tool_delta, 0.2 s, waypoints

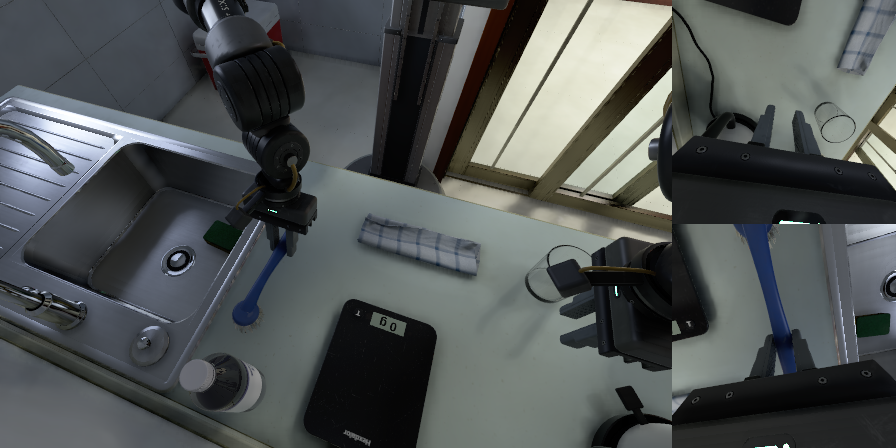R -110 505 264, -10 97 -24, -93 0 36, 23. L 279 397 94, 0 100 0, 33 0 94, 26. Camera 1379, -2 85 52, 100 3 0

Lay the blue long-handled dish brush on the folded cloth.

R480463489509500468478 L499500500500500500500
